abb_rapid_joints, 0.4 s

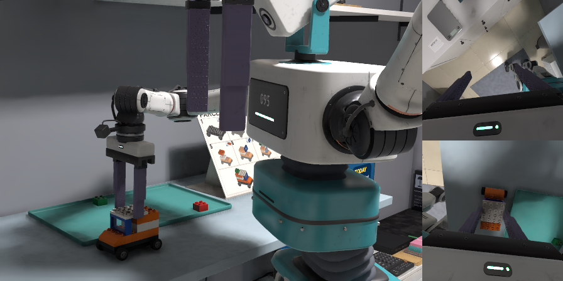R joints 65 63 -64 124 82 -99 30, 375 -267 101, 2 0 -100, 47 -88 1, 63. L joints -6 133 24 82 132 -107 10, 372 427 428, 0 0 -100, 0 -100 0, 128. Torso joints 388. Base. Camera 537 1010 507, -26 -95 -18, -96 27 2
T_ROB_R: MoveAbsJ [65.2,62.5,-63.9,124.0,81.9,-99.0,29.9], vmax, fine, tool0;
T_ROB_R: g_MoveTo 62.8;
T_ROB_L: MoveAbsJ [-5.9,133.1,23.7,81.9,132.4,-106.9,10.2], vmax, fine, tool0;
T_ROB_L: g_MoveTo 128.0;
Set_torso [387.9];
Set_base [0.0,0.0,0.0];

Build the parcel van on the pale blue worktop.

T_ROB_R: MoveAbsJ [65.4,62.0,-63.9,123.1,82.8,-99.6,29.7], vmax, fine, tool0;
T_ROB_R: g_MoveTo 74.8;
T_ROB_L: MoveAbsJ [-5.9,133.0,23.7,82.0,132.3,-106.8,10.3], vmax, fine, tool0;
